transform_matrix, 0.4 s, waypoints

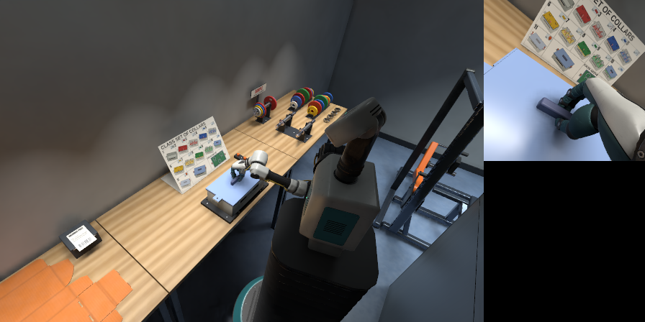R 414 -337 127, 5 0 -100, 94 -35 4, 11, tips 15 33 124, 24 58 126, 6 59 125, -10 42 56, -22 42 51. Base. Camera 138 600 1099, 20 -73 -65, -95 -31 5
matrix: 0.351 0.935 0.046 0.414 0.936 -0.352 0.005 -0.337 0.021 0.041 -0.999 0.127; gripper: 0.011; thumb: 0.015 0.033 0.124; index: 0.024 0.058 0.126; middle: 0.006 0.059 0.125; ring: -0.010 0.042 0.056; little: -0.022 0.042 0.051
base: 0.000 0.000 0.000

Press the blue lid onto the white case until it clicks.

matrix: 0.353 0.935 0.026 0.413 0.935 -0.353 0.009 -0.338 0.017 0.022 -1.000 0.111; gripper: 0.000; thumb: 0.017 0.050 0.119; index: 0.022 0.049 0.123; middle: 0.006 0.052 0.122; ring: -0.010 0.042 0.057
base: 0.000 0.001 0.001
